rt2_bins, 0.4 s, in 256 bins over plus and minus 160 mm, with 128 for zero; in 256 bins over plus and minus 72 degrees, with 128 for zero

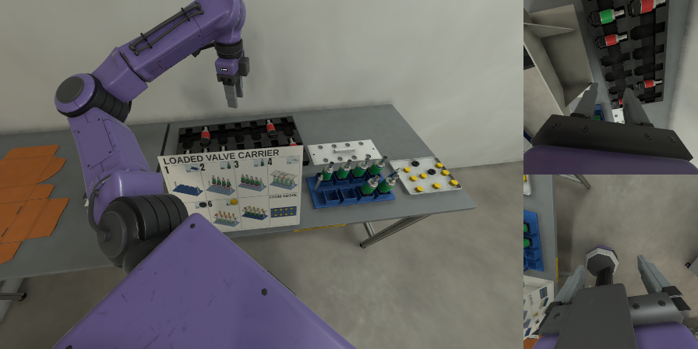R 459 -420 332, 0 0 -100, -33 -95 0, 94. L 459 420 331, 0 0 -100, 91 41 0, 45. Base. Head 38 56. Camera 106 44 668, 44 34 -83, 61 -79 0

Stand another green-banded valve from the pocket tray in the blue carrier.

0 128 128 128 128 128 128 0 98 153 103 125 126 110 132 128 128 128 128 128
